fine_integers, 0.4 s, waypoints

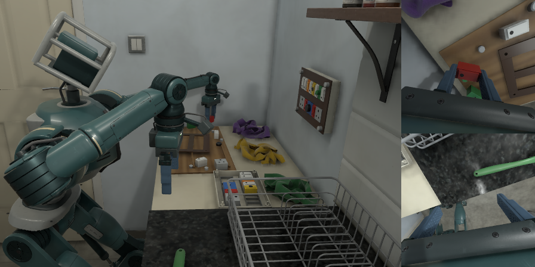R 382 -298 249, 0 0 -100, 0 -100 0, 110. L 448 674 79, -1 0 -100, -55 -83 0, 43. Base. Camera 488 -971 617, -5 93 -36, 100 6 2
38191,-29826,24874,-31414,0,7,11000,44759,67444,7926,30077,-9028,-116,4320,0,0,0

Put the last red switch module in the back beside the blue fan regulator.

38193,-29801,24907,-31413,-3,4,11000,46689,55077,10065,31415,-1762,-82,3323,-10,5,0
